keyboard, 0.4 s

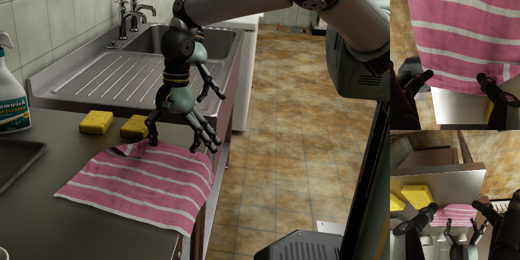R -9 428 1067, -9 90 -43, 98 1 -18, 62, tips 0 -41 145, 23 101 131, 0 39 146, -23 101 131. L -32 471 865, -1 100 -9, -96 1 27, 80, tips 0 50 145, 23 -102 129, 0 -48 147, -23 -103 129. Camera 529, 2 45 89, 100 -4 0

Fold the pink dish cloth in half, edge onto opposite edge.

R> a5 f7 s24 k2 e3 j1 L> a28 r16 s55 k4 e1 j2 x11 thumb 0 -4 0 middle 0 8 -1
